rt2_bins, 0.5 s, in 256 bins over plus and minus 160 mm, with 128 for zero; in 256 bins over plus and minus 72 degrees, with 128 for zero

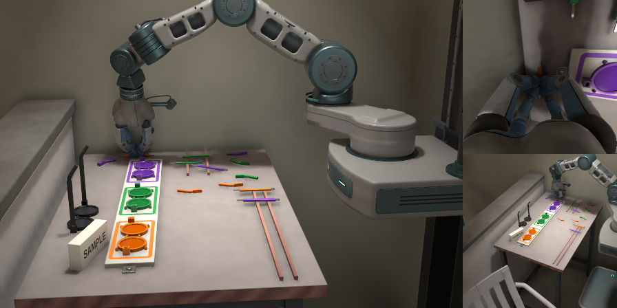R 610 -304 20, -1 -26 -97, 74 65 -18, 4, tips 0 -12 158, 11 0 158, 0 11 158, -12 0 159. Base. Camera 541 1222 494, -11 -94 -31, -99 12 0

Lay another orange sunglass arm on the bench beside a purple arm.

0 117 144 155 128 128 110 255 128 130 127 125 128 126 128 125 126 131 128 126 128 128 128
